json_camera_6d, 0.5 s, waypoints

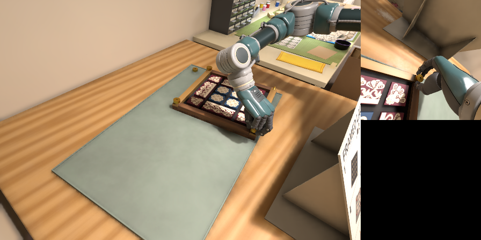R 228 23 698, -1 77 64, 73 45 -52, 17, tips 15 31 124, 24 63 125, 6 64 126, -9 41 62, -21 40 56. Base. Camera 522, 3 -75 -66
{"arm": {"position": [0.228, 0.023, 0.698], "rotation": [0.688, -0.463, 0.559, 0.726, 0.445, -0.525], "gripper": 0.017, "thumb": [0.015, 0.031, 0.124], "index": [0.024, 0.063, 0.125], "middle": [0.006, 0.064, 0.126], "ring": [-0.009, 0.041, 0.062], "little": [-0.021, 0.040, 0.056]}, "base": [0.000, 0.000, 0.000]}

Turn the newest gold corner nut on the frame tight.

{"arm": {"position": [0.228, 0.022, 0.698], "rotation": [0.980, 0.156, -0.122, -0.193, 0.615, -0.764], "gripper": 0.002, "thumb": [0.017, 0.043, 0.121], "index": [0.023, 0.055, 0.123], "middle": [0.006, 0.055, 0.123], "ring": [-0.010, 0.041, 0.058], "little": [-0.021, 0.041, 0.052]}, "base": [0.000, 0.000, 0.000]}
